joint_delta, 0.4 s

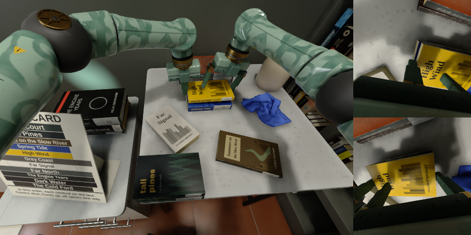R joints 103 7 -81 40 125 -107 54, 689 -83 825, -4 19 -98, 21 -96 -20, 110. L joints 116 4 -117 54 141 -82 79, 663 44 806, 2 -10 -99, 22 -97 10, 0. Torso joints 169. Base. Head 9 52. Camera 223 11 1193, 61 9 -78, 15 -99 0

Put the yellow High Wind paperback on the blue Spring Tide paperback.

R488492510494497523479499 L491498507503486534498500 B500500500
